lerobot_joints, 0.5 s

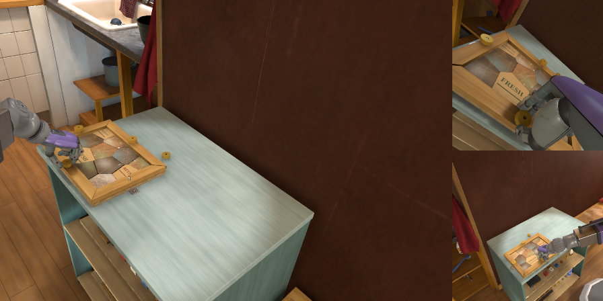R joints -71 73 72 -37 -57 74, 327 540 50, -1 0 -100, 98 22 -1, 20, tips 14 28 122, 24 64 123, 6 63 123, -8 29 64, -17 31 56. Torso joints 696. Base. Camera 274 -362 719, 46 67 -58, 86 -50 10
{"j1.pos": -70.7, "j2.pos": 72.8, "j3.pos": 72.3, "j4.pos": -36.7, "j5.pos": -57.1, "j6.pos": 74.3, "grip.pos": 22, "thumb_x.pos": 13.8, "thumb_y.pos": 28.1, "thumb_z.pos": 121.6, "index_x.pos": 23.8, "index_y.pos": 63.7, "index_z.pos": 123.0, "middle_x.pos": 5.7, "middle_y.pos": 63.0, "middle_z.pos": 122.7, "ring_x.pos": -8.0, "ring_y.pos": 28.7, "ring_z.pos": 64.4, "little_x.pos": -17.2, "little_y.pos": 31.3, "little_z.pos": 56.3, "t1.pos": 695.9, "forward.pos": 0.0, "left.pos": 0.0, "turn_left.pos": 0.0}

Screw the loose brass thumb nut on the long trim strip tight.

{"j1.pos": -71.7, "j2.pos": 76.1, "j3.pos": 197.2, "j4.pos": -27.8, "j5.pos": -100.6, "j6.pos": 131.6, "grip.pos": 6, "thumb_x.pos": 17.2, "thumb_y.pos": 41.2, "thumb_z.pos": 117.7, "index_x.pos": 22.5, "index_y.pos": 55.6, "index_z.pos": 121.2, "middle_x.pos": 5.6, "middle_y.pos": 57.5, "middle_z.pos": 120.6, "ring_x.pos": -8.0, "ring_y.pos": 28.7, "ring_z.pos": 62.9, "little_x.pos": -16.7, "little_y.pos": 31.4, "little_z.pos": 56.7, "t1.pos": 696.0, "forward.pos": 0.1, "left.pos": 0.1, "turn_left.pos": 0.0}
